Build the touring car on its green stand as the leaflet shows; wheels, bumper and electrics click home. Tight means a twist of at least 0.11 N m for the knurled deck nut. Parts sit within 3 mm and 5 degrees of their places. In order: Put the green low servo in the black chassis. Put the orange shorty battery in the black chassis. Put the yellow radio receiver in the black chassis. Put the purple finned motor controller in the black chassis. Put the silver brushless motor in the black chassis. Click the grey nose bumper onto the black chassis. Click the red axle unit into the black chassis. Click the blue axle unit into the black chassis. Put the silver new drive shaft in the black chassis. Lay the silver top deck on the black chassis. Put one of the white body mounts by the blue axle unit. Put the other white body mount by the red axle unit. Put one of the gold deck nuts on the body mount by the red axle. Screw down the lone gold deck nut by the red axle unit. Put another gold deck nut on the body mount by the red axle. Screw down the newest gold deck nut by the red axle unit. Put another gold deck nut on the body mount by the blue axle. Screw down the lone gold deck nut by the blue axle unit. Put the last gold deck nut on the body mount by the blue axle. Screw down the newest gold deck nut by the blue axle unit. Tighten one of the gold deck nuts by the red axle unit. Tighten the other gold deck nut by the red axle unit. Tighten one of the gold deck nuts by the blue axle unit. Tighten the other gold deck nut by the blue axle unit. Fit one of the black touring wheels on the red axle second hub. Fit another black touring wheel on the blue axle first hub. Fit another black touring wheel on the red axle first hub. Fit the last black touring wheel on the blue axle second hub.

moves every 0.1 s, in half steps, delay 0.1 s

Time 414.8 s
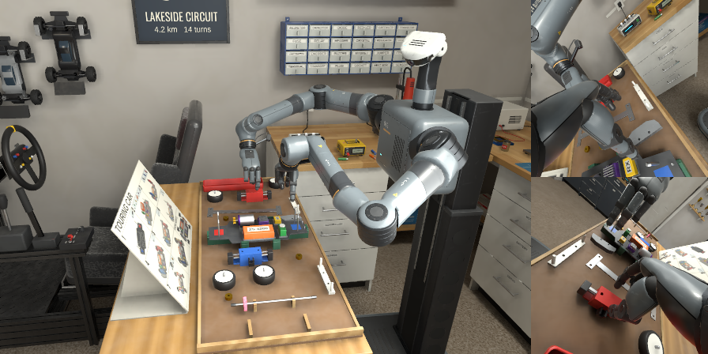C524 R487667591500600500515500401018t517522623i526571625m506544574r487540566e554596657 L518654552500600500521500402092t516510623i529397625m506406625r487460566e566627454

hold
hold
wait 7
L500502500t500487502i499505501m500506500
L500504500t500481502i499511501m500512500
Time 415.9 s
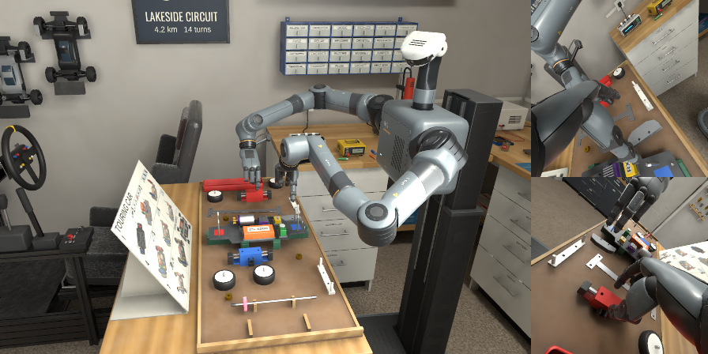C524 R487667591500600500515500401018t517522623i526571625m506544574r487540566e554596657 L518654552500600500521500402096t516513621i529394624m506393624r487460566e566627454

L500506500t500482502i499512501m500512500
L500506500500498500500t500486500i499509499m500512500
L502504500t500488500i499508499m500512500
L502504500t500493500i499511500m500512500
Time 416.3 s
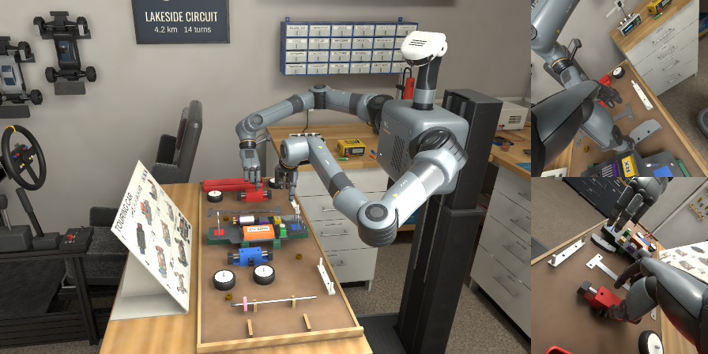C524 R487667591500600500515500401018t517522623i526571625m506544574r487540566e554596657 L518655552500600500521500402071t516494624i528407625m506406624r487460566e566628454

L500506500t500495500i499512500m500511500
L500506500t501495500i500501500m500501500
L500504500t500499500i500501500m500501500
L500504500t500501500i500501500m500501500
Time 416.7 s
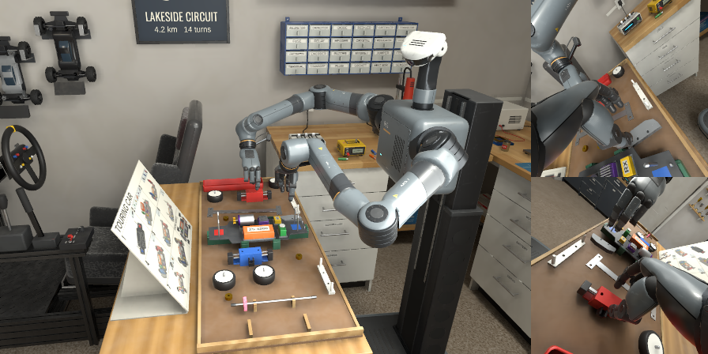C524 R487667591500600500515500401018t517522623i526571625m506544574r487540566e554596657 L518656552500600500521500402050t517486624i527419625m506419625r487460566e566628454

L500506500t500496500i500506500m500505500r500500499
L500506500t501500500i500502500m500502500r500500501
L500506498t500498500i500501500m500501500r500500501
L500506498t500502500i500501500m500501500r500500501
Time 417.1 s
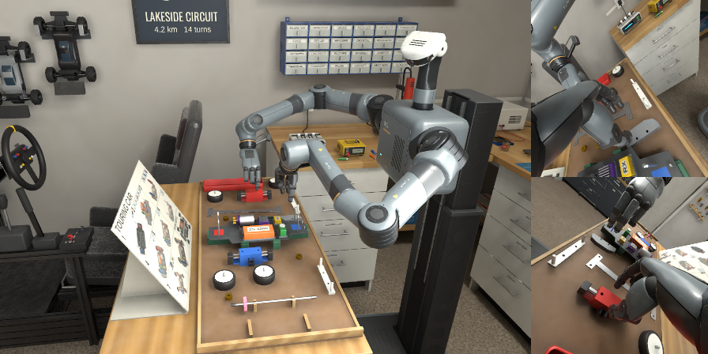C524 R487667591500600500515500401018t517522623i526571625m506544574r487540566e554596657 L518657552500600500521500402046t517483624i526421625m506421625r487460566e567629454

L500504500m500501500
L500506500500498500500
L500522500
L500536500500498500500
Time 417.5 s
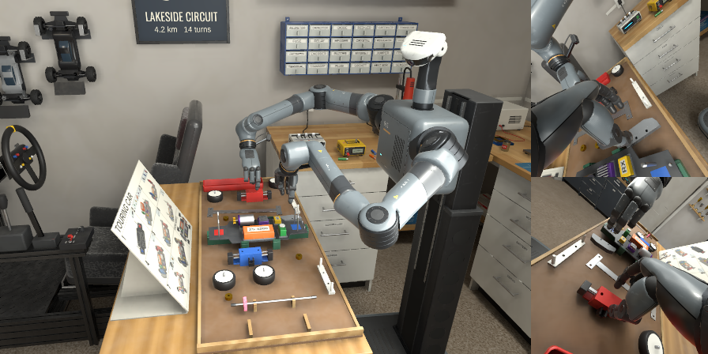C524 R487667591500600500515500401018t517522623i526571625m506544574r487540566e554596657 L518659552500600500522500402047t517485624i526421625m506421625r487460567e567629454

L500544500500496500500
L500544498500496502500
L502544498
L500542500500498500500
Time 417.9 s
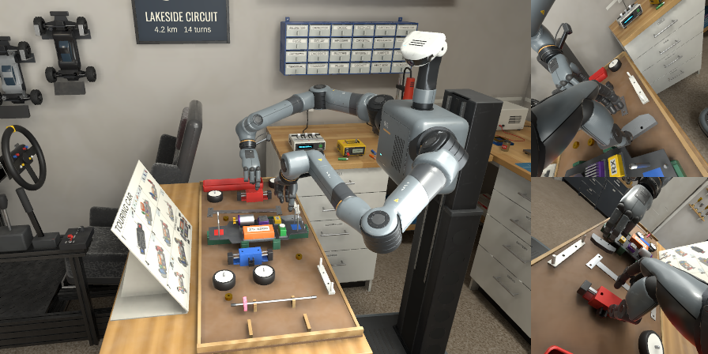C524 R487667591500600500515500401018t517522623i526571625m506544574r487540566e554596657 L518667552499600500524500403047t517485624i526422625m506421625r487460567e569633454

L500542500500496500500
L500542500
L500538500
L500532498
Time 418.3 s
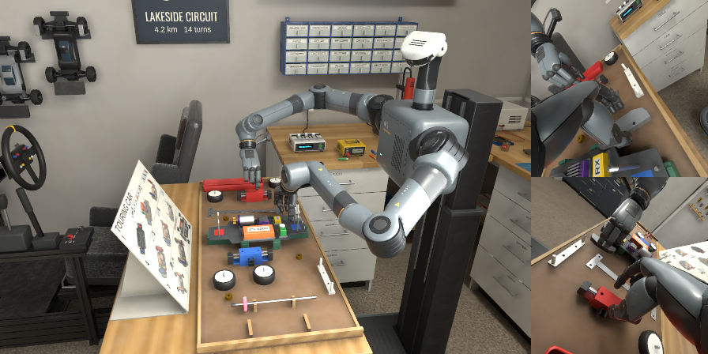C524 R487667591500600500515500401018t517522623i526571625m506544574r487540566e554596657 L518676552499600500526500403047t517485624i526422625m506421625r487460567e572636455

L500518498
hold
hold
Lt500497500i500503500m500503500
Lt500492500i499508500m500508500
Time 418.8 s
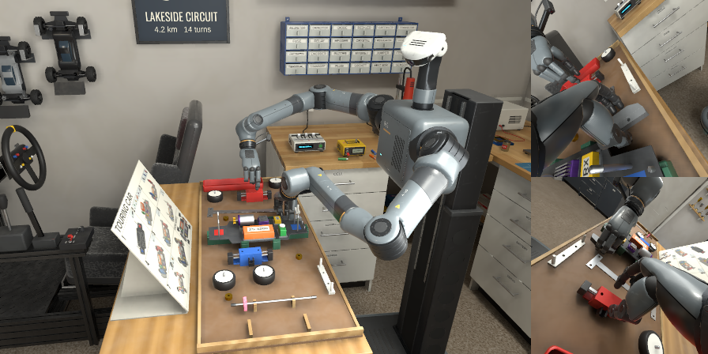C524 R487667591499600500515500401018t517522623i526571625m506544574r487540566e554596657 L518681552499600500526500403047t517485624i526422625m506421625r487460567e573638455

Lt500499500i500502500m500502500
Lt500493499i500503499m500503499r500500498
Lt501487498i500506499m500505499r500500497
Lt501483497i499508499m500508498
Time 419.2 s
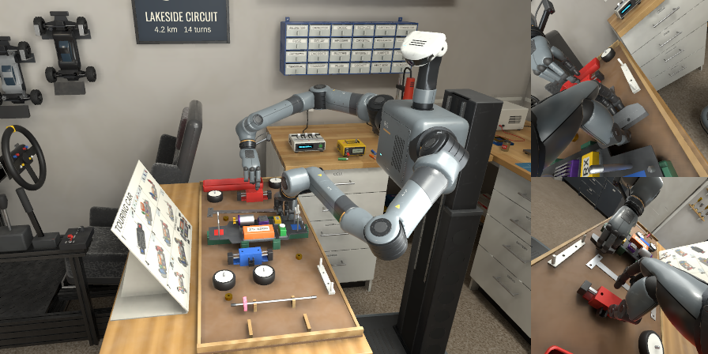C524 R487667591499600500515500401018t517522623i526571625m506544574r487540566e554596657 L518681552499600500526500403037t517480623i526426624m506426624r487460566e573638455

Li499507499r500500497
Lt501488497i499508498m500507498r500500497
Lr500500497
Lt501488497r500500497
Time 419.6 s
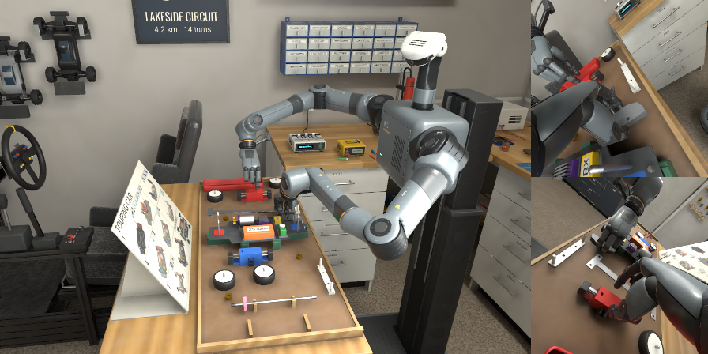C524 R487667591500600500515500401018t517522623i526571625m506544574r487540566e554596657 L518681552499600500526500403028t517474623i526429624m506429624r487460562e573638455

Li499507499r500500497
hold
Lr500499497
hold
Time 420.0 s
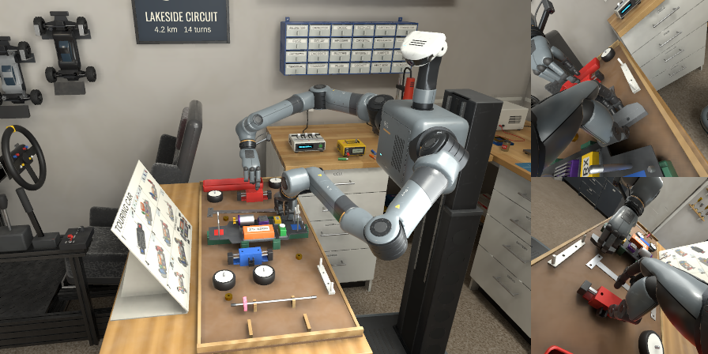C524 R487667591499600500515500401018t517522623i526571625m506544574r487540566e554596657 L518681552499600500526500403028t517474623i526430624m506430624r487460559e573638455

Rt500496501i500505501m500500505
Rt500486502i502517502m500505523
Rt500474500i502526500m500529543 Lr500499499
Rt500470498i503526498m500552543
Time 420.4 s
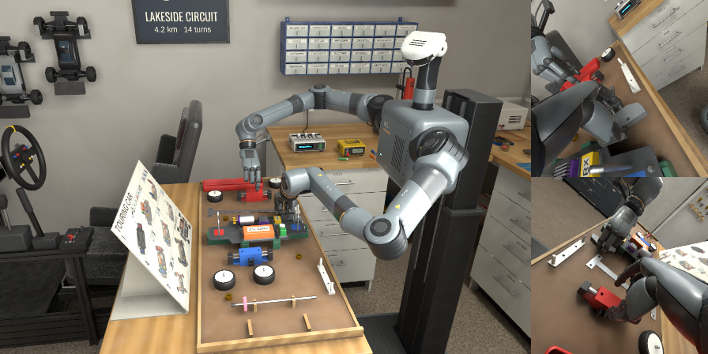C524 R487667591500600500515500401032t517515625i527582627m506545588r487540566e554596657 L518681552499600500526500403028t517474623i526430624m506430624r487459557e573638455

Rt500477497i502518497m500553527
Ri501511497m500539508
Rm500519501
hold
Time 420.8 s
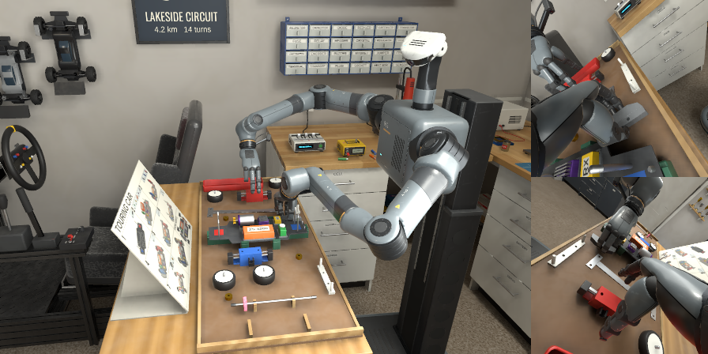C524 R487667591500600500515500401096t517488622i529604624m506602625r487540566e554596657 L518681552499600500526500403028t517474623i526430624m506430624r486458556e573638455

Rt500502501i500498501m500496500 L500498500
Rt500507501i499494500m500489499 L500486500
Rt500511502i499490500 L502468500
Rt500513501i499490500m500489500 L502438498500504500500
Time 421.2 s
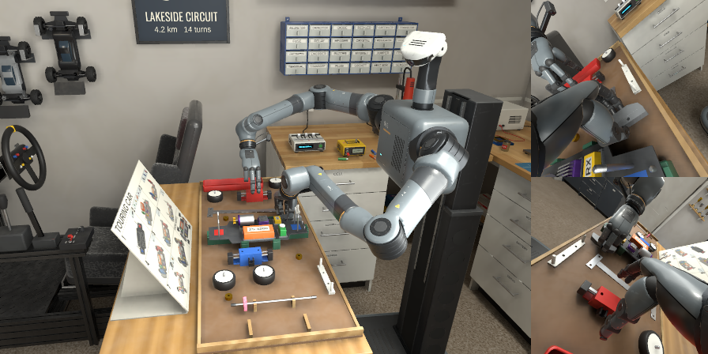C524 R487667591500600500515500401091t517490623i528598625m506599625r487540566e554596657 L518679552499600499526500403028t517474623i526430624m506430624r486458556e573638455

Ri499490500m500487501 L505414495500512500500
Ri499489500m500488500 L511406486500532500500
Rt500505499i499490500m500488500 L517410479500550500500
Rt500509500i499491500m500495500 L518428473500562498500
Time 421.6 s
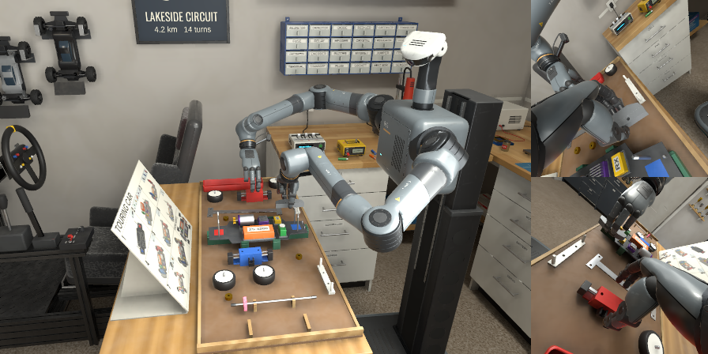C524 R487667591500600500515500401065t517503624i527585625m506584625r487540566e554596657 L519661550499600499510500401028t517474623i526430624m506430624r486458556e569630453

Rt500511500i500496500m500495500 L520448469498570498500
Rt500510500i500497500 L521466467498572498500
Rt500501499i500497499m500496499 L520476469498572498500
Rt500499500i500499500m500499500 L520486469500572498500
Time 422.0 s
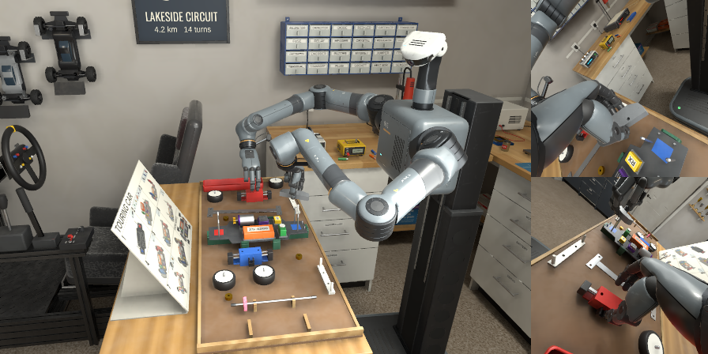C524 R487667591500600500515500401048t517514624i526578625m506578625r487540566e554596657 L524651542499600499455499411028t517474623i526430624m506430624r486458556e563622454

Rt500499500i500499500 L520494469500572500500
Rt500506500i500498500m500498500r500500499 L521504467498572500500
Rt500502500i500501500m500501500r500500501 L522512470498572500500e481480514
Rt500502500i500501500m500501500 L522524472498570498500e481458504
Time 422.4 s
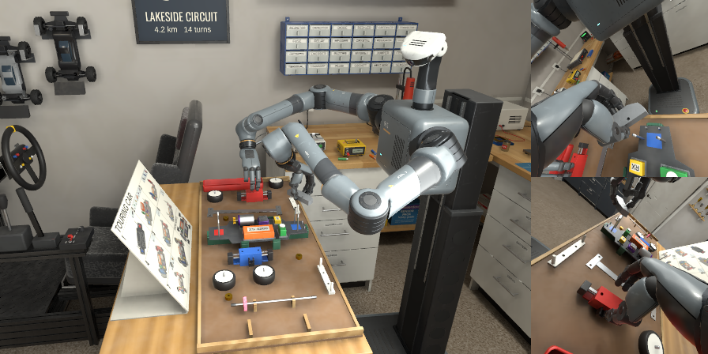C524 R487667591499600500515500401045t517515624i526576625m506577624r487541566e554596657 L528651536498600499420498440028t517474623i526430624m506430624r486458556e560621457

Rm500501500r500500501 L520534471498566498500e482446500
L515552476498554500500e487458502
L512566482500538500500e491474504
L506556491500520500500e495492505
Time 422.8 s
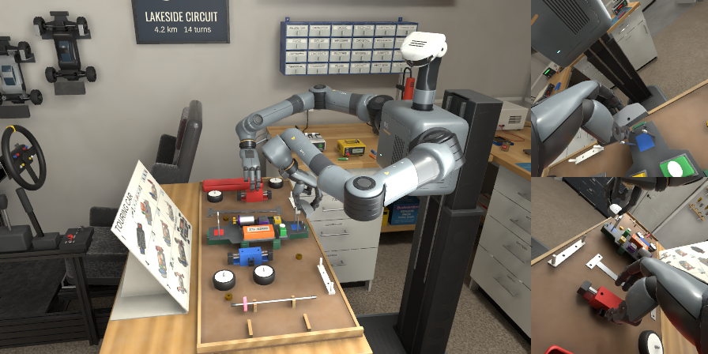C524 R487667591499600500515500401046t517515624i526578625m506578624r487540567e554596657 L532660531499600499402499481028t517474623i526430624m506430624r486458556e557612458

L503538496500508500500
L500520500
hold
hold
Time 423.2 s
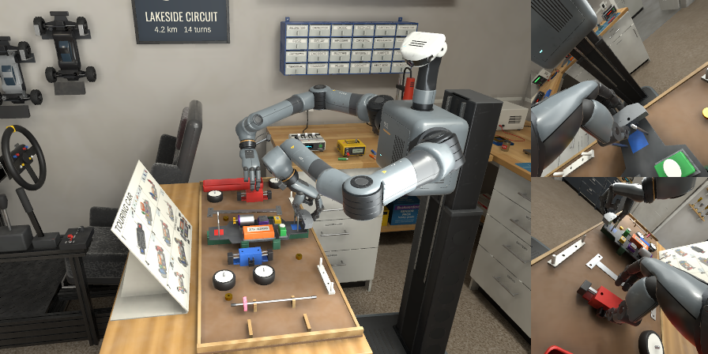C524 R487667591500600500515500401046t517515624i526578625m506578624r487540567e554596657 L532667530499600499401499487028t517474623i526430624m506430624r486458556e556612459

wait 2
L500502498
L502506498
L502508498
L502508498500498500500
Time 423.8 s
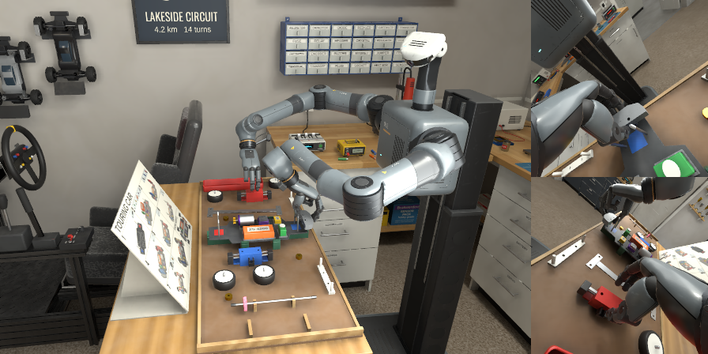C524 R487667591500600500515500401046t517515624i526578625m506578624r487540567e554596657 L532668530499600499401499487028t517474623i526430624m506430624r486458556e557612459

L500508498
L500508498
L502504498
L504502501
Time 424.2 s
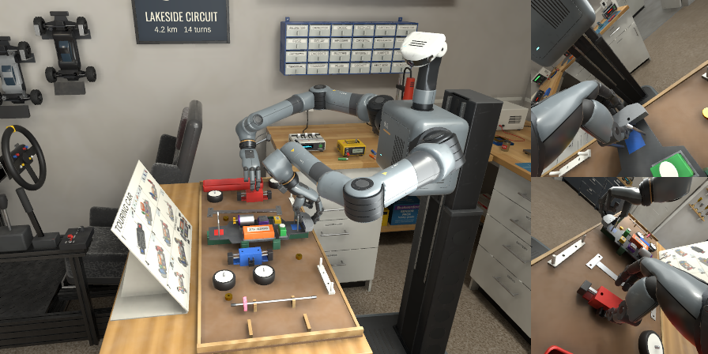C524 R487667591500600500515500401046t517515624i526578625m506578624r487540567e554596657 L532670529499600499401499486028t517474623i526430624m506430624r486458556e557613458

hold
L502500502t503487497m500506499r500499500
L501500504
L499502504
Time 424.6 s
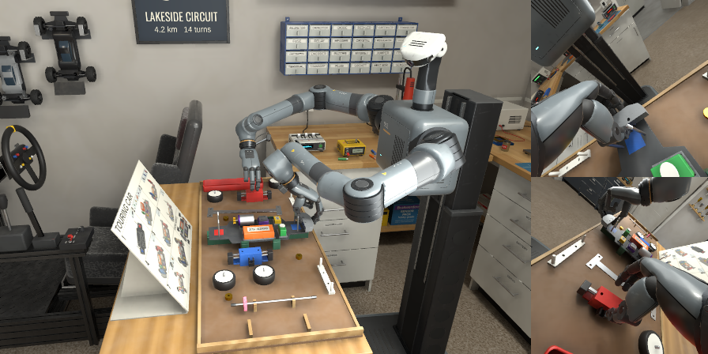C524 R487667591500600500515500401046t517515624i526578625m506578624r487540567e554596657 L533670530499600499401499486028t517475623i526430624m506430624r486457556e557613458

L498502502
hold
L499500496
hold
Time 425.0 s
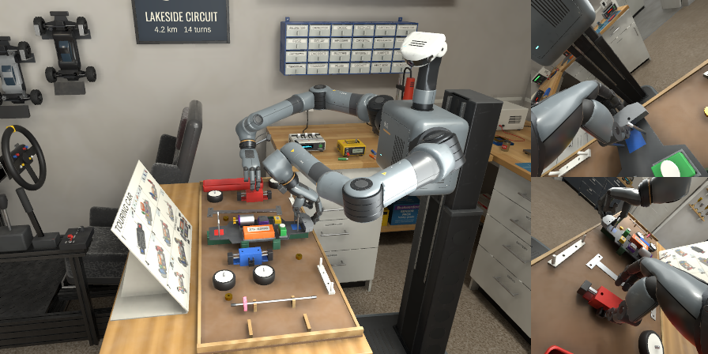C524 R487667591499600500515500401046t517515624i526578625m506578624r487540567e554596657 L532670530499600499401499486028t518475623i526430624m506430624r486457556e557613459

L499500496
L501502496
hold
L502502500
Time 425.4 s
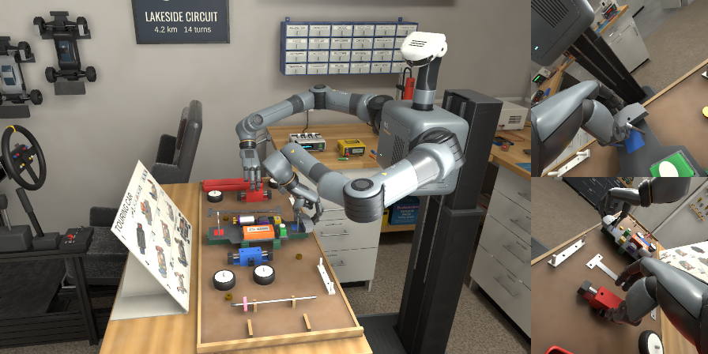C524 R487667591499600500515500401046t517515624i526578625m506578624r487540567e554596657 L532670529499600499401499486028t518475623i526430624m506430624r486457556e557614458

L502502502
L500506502
L500508500t500487497
L500510500
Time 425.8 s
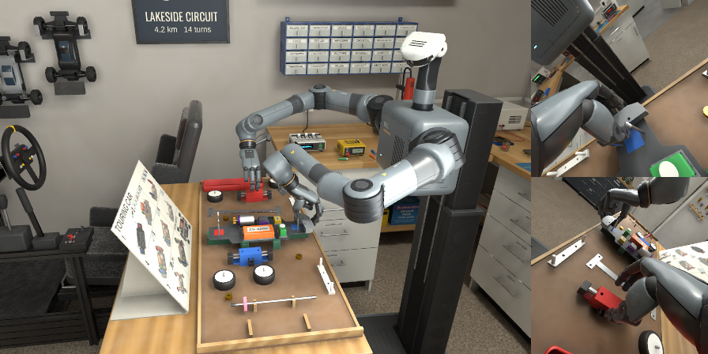C524 R487667591500600500515500401046t517515624i526578625m506578624r487540567e554596657 L532671529499600499401499486028t518475623i526430624m506430624r486457556e557614459

L500508500
L500500500
hold
hold
hold
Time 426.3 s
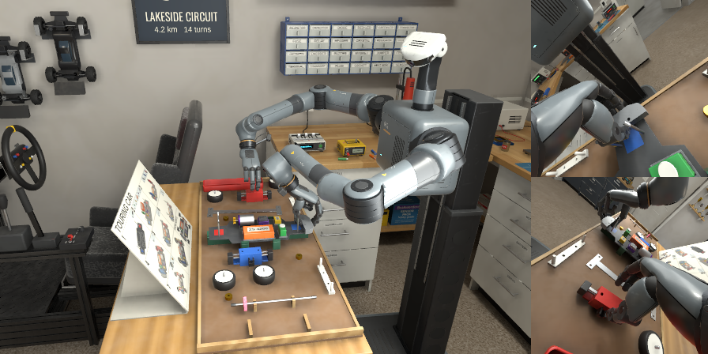C524 R487667591499600500515500401046t517515624i526578625m506578624r487540567e554596657 L532672529499600499401499486028t517475623i526430624m506430624r486457556e557614459

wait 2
Lt501487497
Lt501494499i500503499m500502499
Lt500501500i500499500m500500501
Lm500499500
Lt500502500i500498500m500498500
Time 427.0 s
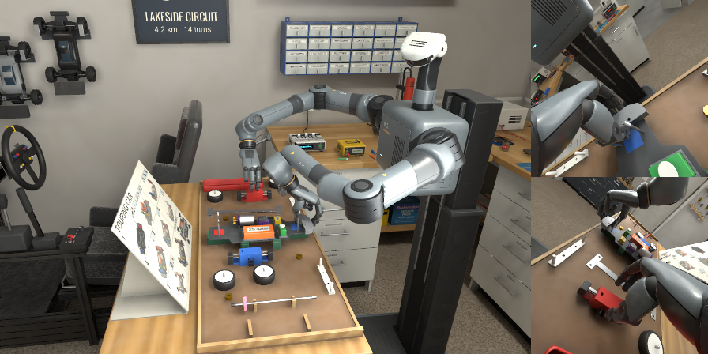C524 R487667591499600500515500401046t517515624i526578625m506578624r487540567e554596657 L532672529499600499401499486032t517477623i526429624m506429624r486457556e557614459

Lt500502500i500498500m500498499
Li500498500m500498500
L502500500t500502500
Lt500502500r500501504
L500490500m500499500r500501505
L498474502r500501505
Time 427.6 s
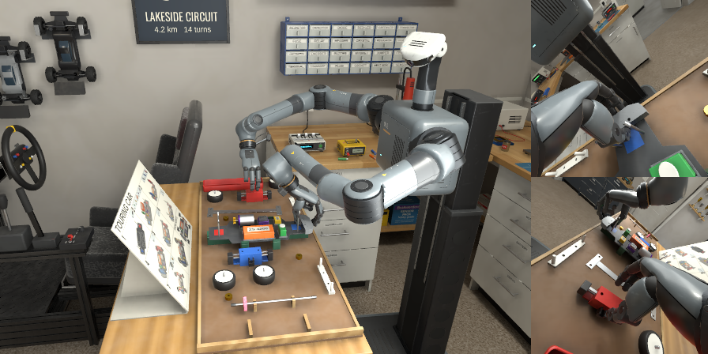C524 R487667591500600500515500401046t517515624i526578625m506578624r487540567e554596657 L533672530499600499401499486035t517479623i526427624m506427624r486457557e557614459

L498472502500502502500i500499500r500501505
L498484502r500501505
L500494500r500501504
L500498500r500501503
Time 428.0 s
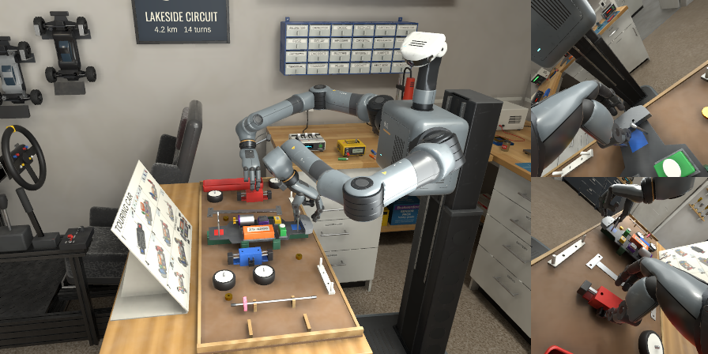C524 R487667591499600500515500401046t517515624i526578625m506578624r487540567e554596657 L532668530498600499401498487037t517480623i526426624m506426624r487459564e557613459

hold
Lt500498500i500502500m500503500
Lt500496500i500504500m500504500
Lm500504500
